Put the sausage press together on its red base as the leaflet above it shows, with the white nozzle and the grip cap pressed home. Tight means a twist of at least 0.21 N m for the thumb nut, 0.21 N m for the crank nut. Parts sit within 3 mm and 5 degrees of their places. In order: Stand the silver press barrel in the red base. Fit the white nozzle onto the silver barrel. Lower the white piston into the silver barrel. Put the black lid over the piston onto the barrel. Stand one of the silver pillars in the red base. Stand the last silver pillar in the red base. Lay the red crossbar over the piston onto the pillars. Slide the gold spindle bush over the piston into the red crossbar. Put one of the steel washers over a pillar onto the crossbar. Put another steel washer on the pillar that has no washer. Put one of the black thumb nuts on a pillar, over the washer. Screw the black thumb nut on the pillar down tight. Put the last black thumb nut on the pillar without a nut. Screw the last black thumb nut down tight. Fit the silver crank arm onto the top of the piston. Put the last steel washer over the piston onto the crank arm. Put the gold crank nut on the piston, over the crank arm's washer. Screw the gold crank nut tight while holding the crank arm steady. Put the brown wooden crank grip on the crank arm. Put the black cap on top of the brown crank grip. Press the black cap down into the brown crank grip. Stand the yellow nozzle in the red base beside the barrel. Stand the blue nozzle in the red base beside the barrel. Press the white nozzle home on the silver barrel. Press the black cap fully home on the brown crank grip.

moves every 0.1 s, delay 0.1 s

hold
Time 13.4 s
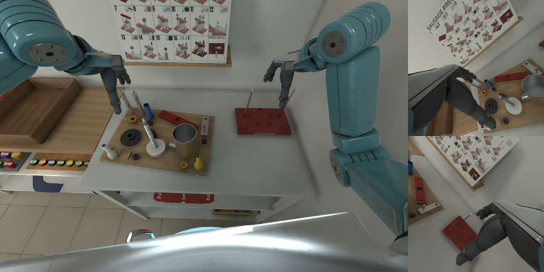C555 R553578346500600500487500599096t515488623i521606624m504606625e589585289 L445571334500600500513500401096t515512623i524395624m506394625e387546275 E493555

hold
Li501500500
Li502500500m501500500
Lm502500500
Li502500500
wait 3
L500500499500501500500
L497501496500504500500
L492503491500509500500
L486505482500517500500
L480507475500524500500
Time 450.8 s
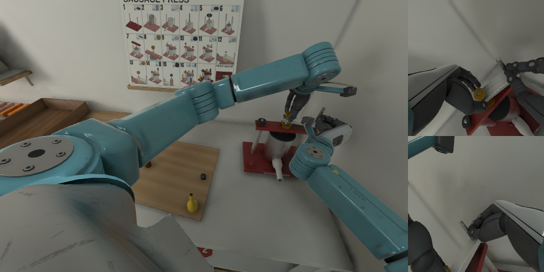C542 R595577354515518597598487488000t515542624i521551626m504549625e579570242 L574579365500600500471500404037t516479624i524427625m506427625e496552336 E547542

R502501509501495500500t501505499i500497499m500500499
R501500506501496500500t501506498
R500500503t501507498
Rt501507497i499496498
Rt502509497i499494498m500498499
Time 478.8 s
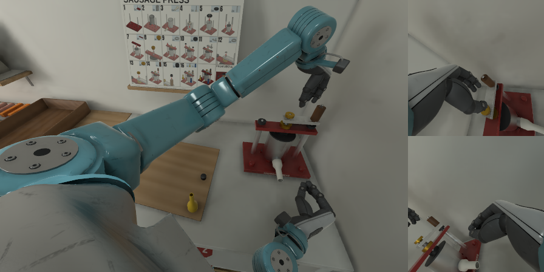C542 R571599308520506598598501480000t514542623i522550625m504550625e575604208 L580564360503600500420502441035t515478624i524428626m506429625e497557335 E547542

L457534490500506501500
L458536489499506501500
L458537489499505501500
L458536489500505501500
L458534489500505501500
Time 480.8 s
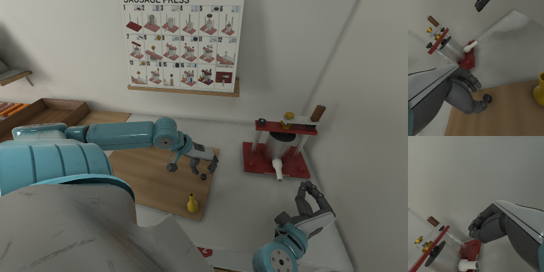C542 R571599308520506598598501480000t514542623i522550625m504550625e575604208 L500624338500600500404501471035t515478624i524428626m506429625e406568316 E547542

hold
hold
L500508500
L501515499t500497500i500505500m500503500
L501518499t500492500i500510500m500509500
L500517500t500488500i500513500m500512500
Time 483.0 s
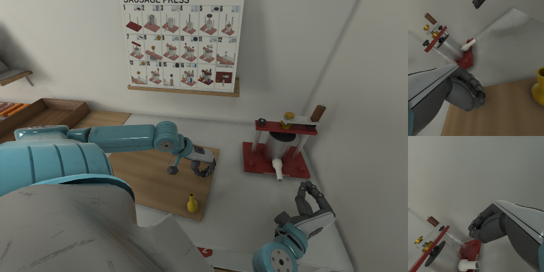C542 R571599308520506598598501480000t514542623i522550625m504550625e575604208 L500627337500600500404500471013t515468624i524441626m506440625e407569316 E547542

L526480507500499500500e521509517
L536472509499497500500e532517520
L542468510499497499500e542522521
L544466510499497499500e549522520
L545465510500497499500
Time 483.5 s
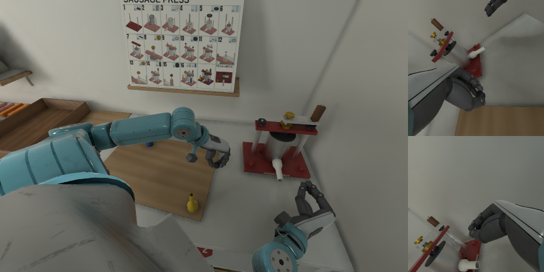C542 R571599308520506598598501480000t514542623i522550625m504550625e575604208 L515615341500600499405500468013t515468624i524441626m506440625e420575325 E547542

L545464511500498499500
L545464511500498499500
L545464510500497499500
L544465510500497499500
L544465511500497499500
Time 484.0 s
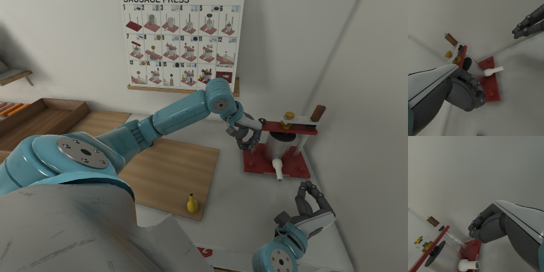C542 R571599308520506598598501480000t514542623i522550625m504550625e575604208 L538597347501600498407500464013t515468624i524441626m506440625e450580334 E547542

L544465511500497499500
L544466511500497499500
L545467511500497499500
L545467512500497499500
L546468513
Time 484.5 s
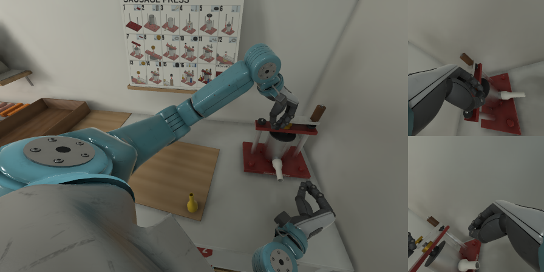C542 R571599308520506598598501480000t514542623i522550625m504550625e575604208 L562579353501600497409500459013t515468624i524441626m506440625e479570338 E547542

L546470514500497499500
L547473515500497498500
L546476515501497498500
L540483513501498499500
L531492511501498499500t501481494i497512496
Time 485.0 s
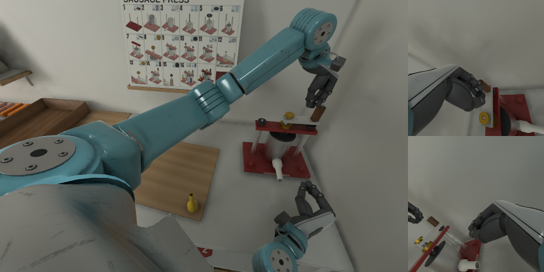C542 R571599308520506598598501480000t514542623i522550625m504550625e575604208 L586563360502600496411500454013t515468624i524441626m506440625e504550332 E547542

L518502507
L508508504
L502507503
hold
hold
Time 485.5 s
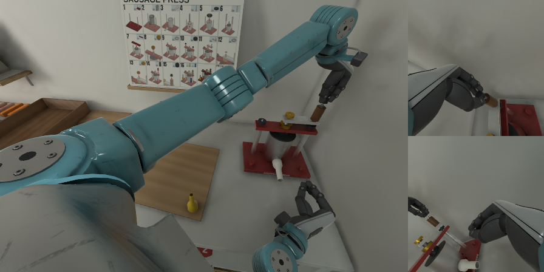C542 R571599308520506598598501480000t514542623i522550625m504550625e575604208 L595563363503600497412501453013t514469624i524441626m506440625e512542326 E547542

hold
L500502499501499500500
L501503498503499500500
L500506498
L500507499
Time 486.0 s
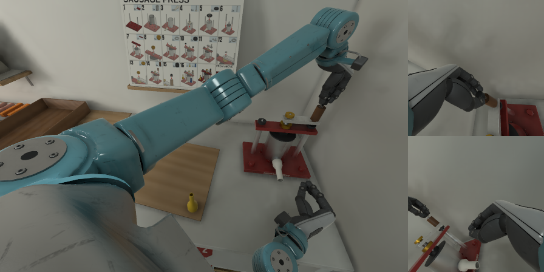C542 R571599308520506598598501480000t514542623i522550625m504550625e575604208 L596564363503600500412503452013t514469624i524441626m506440625e511544327 E547542

L500505501
hold
hold
hold
L500502500t504481494m500508497
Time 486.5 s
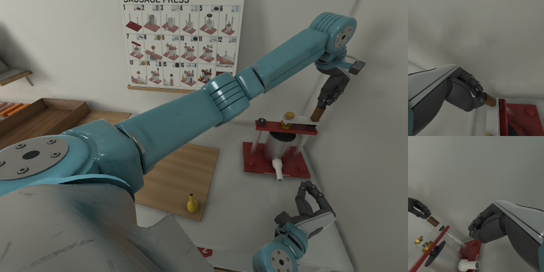C542 R571599308520506598598501480000t514542623i522550625m504550625e575604208 L596566363503600500412503452013t514469624i524442626m506440625e511545327 E547542

L500504500t503485496i498508497m500506498
L500504500t501495499i499503499m500502499
L500503500t499500500i500499500m500499500
Lt499501500i500499500m500499500
Lt500502500i500498500m500498500
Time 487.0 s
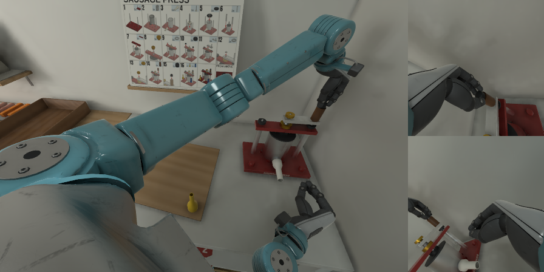C542 R571599308520506598598501480000t514542623i522550625m504550625e575604208 L596567363503600500412503452016t514470624i524440626m505438625e511546327 E547542

Lt500502500i500498500m500498500
Lt500506500i500493500m500494500
Lt501508500i500489499m500492500
Lt501505500i500491499m501494500
hold
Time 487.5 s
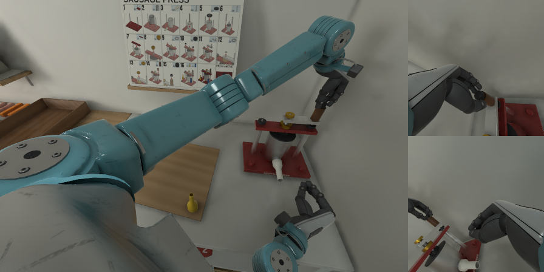C542 R571599308520506598598501480000t514542623i522550625m504550625e575604208 L596567363503600500412503452031t514477625i524432626m506431625e510547327 E547542

L500498500i500499500
L500493501
L500488501t501495500i500502500m500503500
L500487501500500502500t501494500i500505500m500505500
L500490501500500503500i500505500m500505500
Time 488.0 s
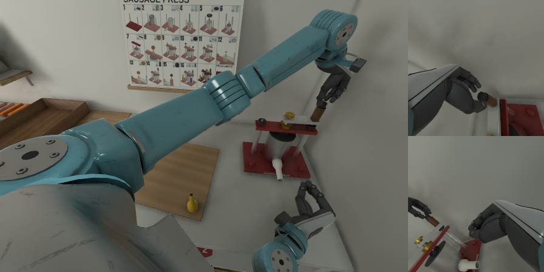C542 R571599308520506598598501480000t514542623i522550625m504550625e575604208 L595564363503600500412502452030t515476624i524430625m506431625e511545327 E547542

L501494500t500495500i500505500m500505500
Lt500496500i500505500m500505500
Lt500496500i500505500m500505500
Lt500496500i500505500m500505500
Lt500496500i500505500m500506500
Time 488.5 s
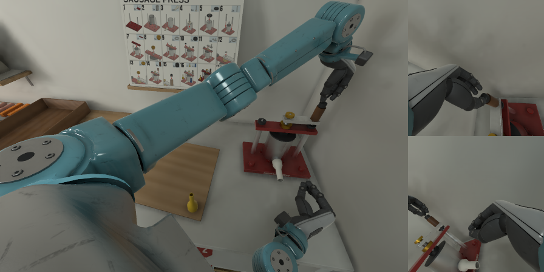C542 R571599308520506598598501480000t514542623i522550625m504550625e575604208 L596562363501600500412500452016t516469624i524438625m506439626e513540325 E547542

Lt500496500i500505500m500506500
Lt500495500i500505500m500506500
Lt500495500i500506500m500506500
Lt499495500i500506500
Lt499495500i500505500
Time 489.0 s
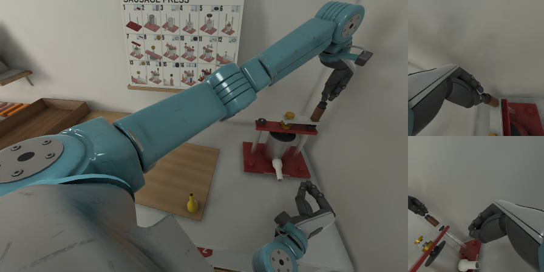C542 R571599308520506598598501480000t514542623i522550625m504550625e575604208 L596562363501600500412500452001t516462625i524445626m506448626e513540326 E547542

Lt500495500
Lt500496499i499503499m500503499
Lt501492497i499505498m500505498
L500502500t500495498i499503499m500503498
L500506500t500497499
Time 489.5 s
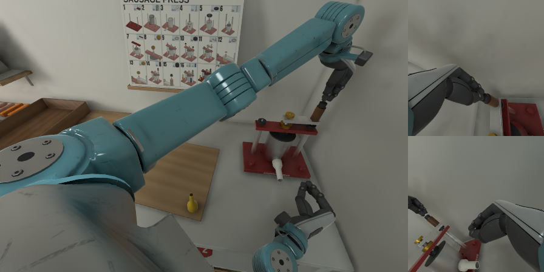C542 R571599308520506598598501480000t514542623i522550625m504550625e575604208 L596562363501600500412500452000t515458624i524450625m507450626e513540326 E547542

L500509500m499501499
L502510500
L502513500500500501500t501494498i499504499m499505499
L503516500t501493498
L502517501
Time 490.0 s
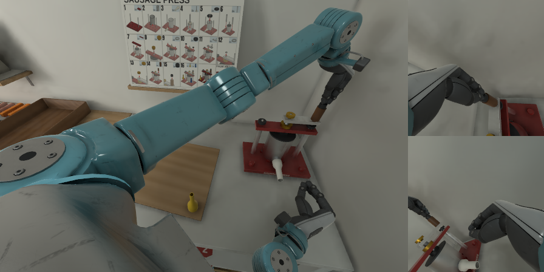C542 R571599308520506598598501480000t514542623i522550625m504550625e575604208 L597564363501600501412501452000t515460625i523451625m506451624e513542326 E547542

L501518501
L501517501
L500516501
L499511501
L498505502
L497500502
L498495501
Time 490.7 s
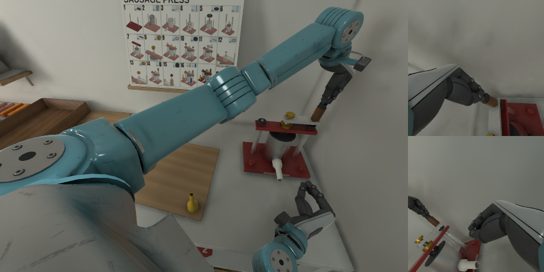C542 R571599308520506598598501480000t514542623i522550625m504550625e575604208 L596564363500600501412501452000t514460625i523452625m506452625e513542326 E547542

L499494500t501495498i500499500m500500499
Lt501505499i502490501m501491500
L500499500t500515500i501483501m501483500
Lt500517500i501481501m500482500
Li500485499m500485500
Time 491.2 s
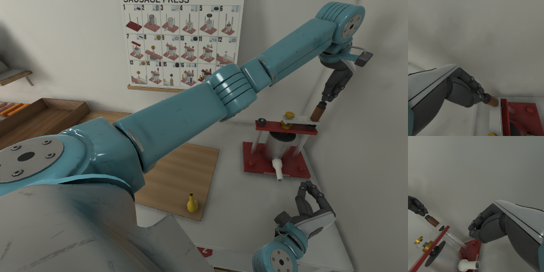C542 R571599308520506598598501480000t514542623i522550625m504550625e575604208 L595562363500600500412500452004t515463624i524445626m507444625e513540325 E547542

hold
hold
hold
hold
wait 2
L500505500
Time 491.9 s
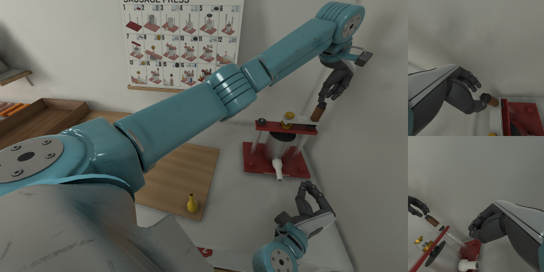C542 R571599308520506598598501480000t514542623i522550625m504550625e575604208 L595562363500600500412500452032t515476624i524430625m507429625e513540325 E547542

L499510500
L498512500
L499511500
L500507499
hold
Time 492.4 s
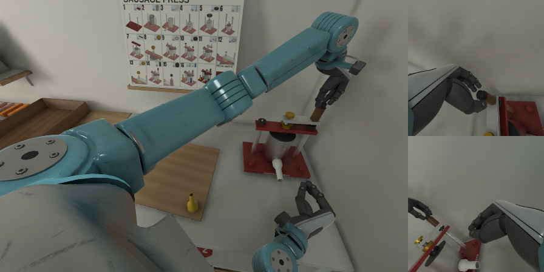C542 R571599308520506598598501480000t514542623i522550625m504550625e575604208 L595567363500600500412500452032t515476624i524430625m507429625e512544326 E547542

hold
Lt500497500i499502500m500502500
Lt500491500i499508500m500508500
L500500500t500488500i500511500m500512500
Lt500492500m500508500
Lt500497499i500500499m500500499
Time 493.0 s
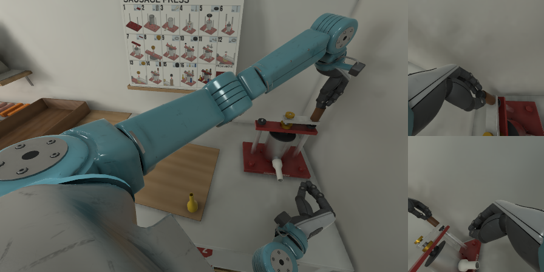C542 R571599308520506598598501480000t514542623i522550625m504550625e575604208 L595567363500600500412500452017t515469625i524437625m507437626e512545326 E547542

Lt501493497i499500499m500500498
Lt501488495i499502498m499503497
Lt501490497i499504499
Lt501490497i499506498m500506498
Li499506499m500505499
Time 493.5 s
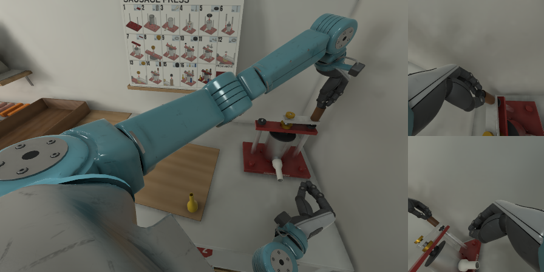C542 R571599308520506598598501480000t514542623i522550625m504550625e575604208 L595567363500600500412500452015t515467623i524437625m506437624e512545326 E547542

hold
L500498499
hold
L500497499
L500497498
L500497498
hold
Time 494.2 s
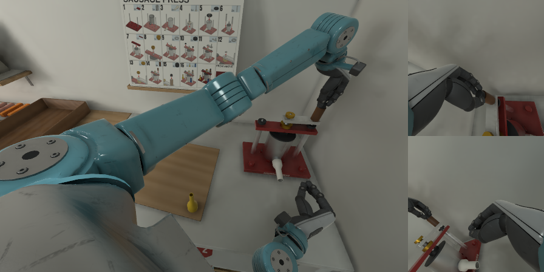C542 R571599308520506598598501480000t514542623i522550625m504550625e575604208 L595567362500600500412500452015t515467624i524437625m506437625e511545326 E547542

hold
L500499500
L500500500
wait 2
L500499499
L500499498
hold
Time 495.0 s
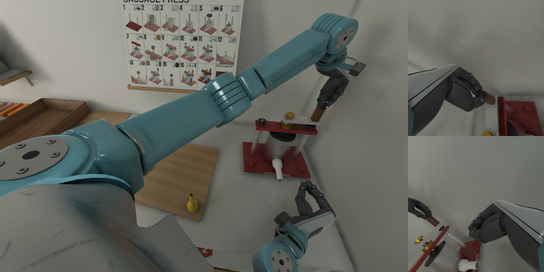C542 R571599308520506598598501480000t514542623i522550625m504550625e575604208 L595567362500600500412500452015t515467624i524438625m506437625e511545326 E547542

hold
hold
Lt500489497i499506498m500505498
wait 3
Lt500495499i500503499m500503499
Lt501500500i500500501m500501500
Lt500501500i500499500m500499500
Lt500501500i500498500m500498500
Lt500502500i500498500m500497500
Lt500503500i500497500m500497500
Lt500506500i500495500m500494500
hold
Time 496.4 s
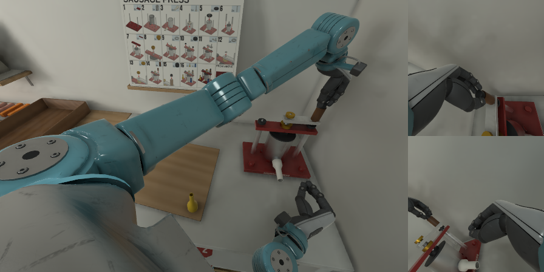C542 R571599308520506598598501480000t514542623i522550625m504550625e575604208 L595567362500600500412500452021t515471624i524435625m506434625e511545326 E547542

Lt500504500m500497500
Li500498500
hold
Lt501501500
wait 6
L500501502
L501502503t500498500i500503500m500503500
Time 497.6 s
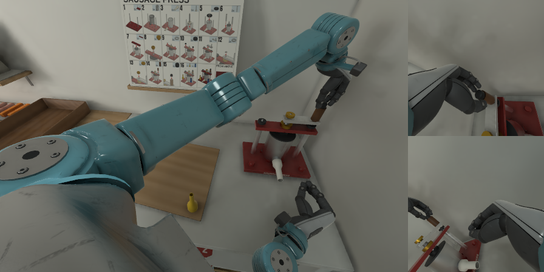C542 R571599308520506598598501480000t514542623i522550625m504550625e575604208 L595567362500600500412500452032t515476624i524430625m506429625e511545327 E547542

Lt500493500i500508500m500508500
Lt500489500i500512500m500512500
Lt500490500i500508500m500510500
Lt500497499i500502499m500502499
Lt500494498i499503498m500502498
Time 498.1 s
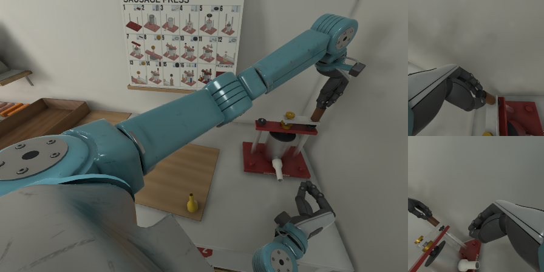C542 R571599308520506598598501480000t514542623i522550625m504550625e575604208 L595567363500600500412500452017t515470624i524438626m506438626e512545326 E547542

Lt501489496i499505498m500504497
hold
Lt501489497i499507498m500505498
L500499500
hold
L499499499t501489497
L498498498
hold
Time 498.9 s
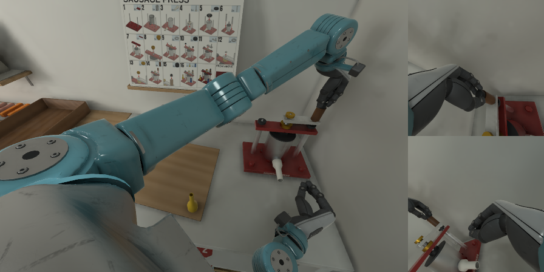C542 R571599308520506598598501480000t514542623i522550625m504550625e575604208 L595567363500600500412500452015t516468624i524438625m507438625e511545326 E547542

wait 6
L499498499
L498498499
hold
L499499500
hold
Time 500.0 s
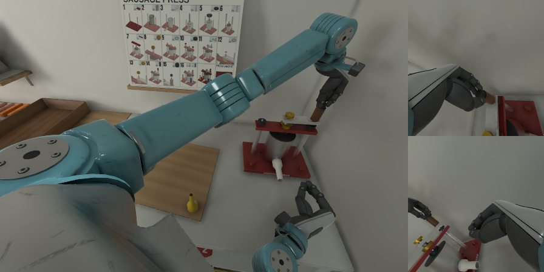C542 R571599308520506598598501480000t514542623i522550625m504550625e575604208 L594567362500600500412500452015t516468624i524438625m507438625e511546327 E547542

hold
L500500500
L501500500t501492498i499505499m500504499
Lt500497500i500502500m500501500
Lt500501500i500499500m500499500
Lt500501500i500499500m500499500
Lt500502499i500498499m500498499
Lt500502500i500498500m500498500
Lt500506500i500494500m500494500
Li499493500m500493500
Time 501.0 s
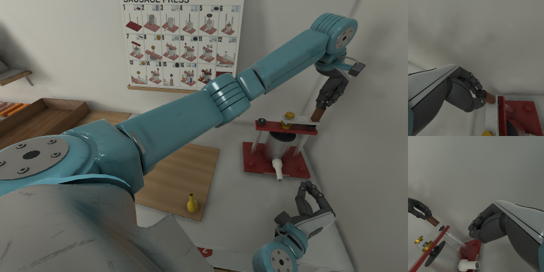C542 R571599308520506598598501480000t514542623i522550625m504550625e575604208 L594567362500600500412500452020t515470624i525435625m507436625e511546327 E547542

Lm500493500
Lt500503500i499498500m500498500
hold
Li500501500
hold
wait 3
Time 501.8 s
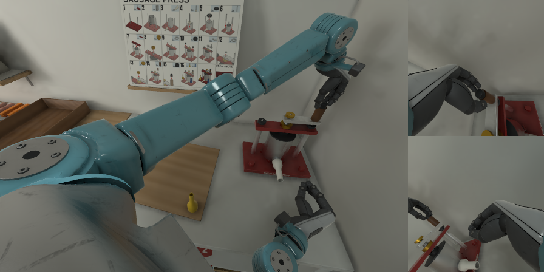C542 R571599308520506598598501480000t514542623i522550625m504550625e575604208 L594567362500600500412500452032t515477624i524430625m507429625e511546327 E547542

L500501500
hold
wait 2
L500493501
L499486500t500498500i500503500m500502500
L497483498500502500500t500499500i500501500m500501500
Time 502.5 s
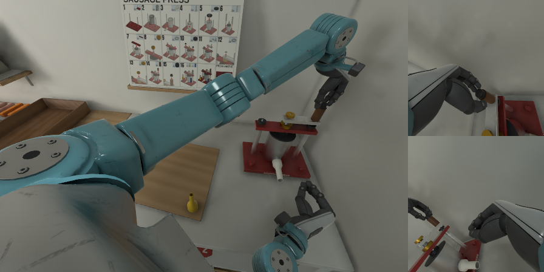C542 R571599308520506598598501480000t514542623i522550625m504550625e575604208 L594566362500600500412500452032t515477624i524430625m507429625e511545327 E547542

L492486496500505500500t500494499i500503499m500503499
L481492492500509500500t500501500i500501500m499500500
L471498488500514500500t500497500i500502500m500502500e474520519
L465504485500517500500t500501501i500500501
L462509482500518500500t500499500m500501500
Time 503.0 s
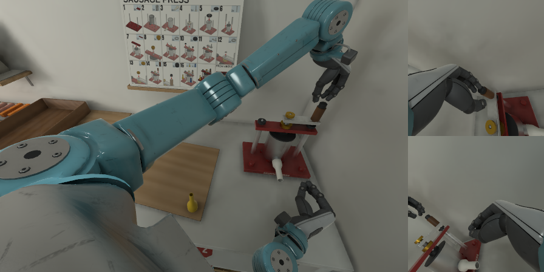C542 R571599308520506598598501480000t514542623i522550625m504550625e575604208 L587560359500600500407501464028t515474624i524432625m506431625e505548331 E547542

L462513481499519501500t500493499i500503499m500504499
L462514481499519501500t500499500i500501500m500501500
L462516482499519501500
L463518482499519501500t500503501m500498501
L464519481499519500500
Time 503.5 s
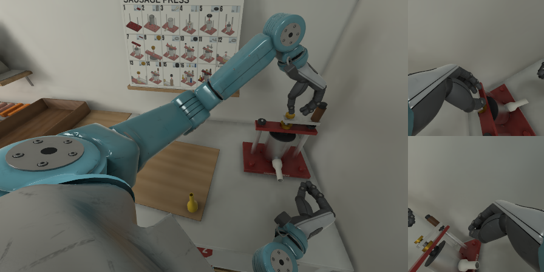C542 R571600308520506598598501480000t514542623i522550625m504550625e575604208 L567567349500600501400500497023t515471624i524434625m506434625e488562338 E547542

L464520481499519500500
L464520481499519501500
L464520481500519501500
L464520481500519501500
L464520481499519501500
